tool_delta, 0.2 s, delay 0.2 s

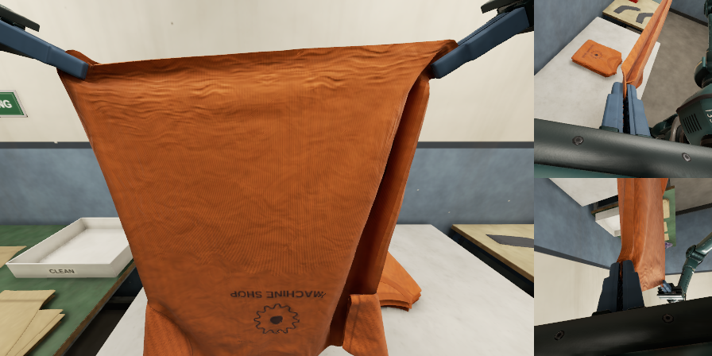R 220 -48 259, -74 62 27, -24 13 -96, 3. L -239 -46 259, 85 48 23, 26 0 -97, 3. Base. Head 0 22. Camera 1469, 0 37 93, 100 0 0

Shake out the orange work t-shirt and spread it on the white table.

R451437479500500500497 L559446484500500500502 B500500500 E500501
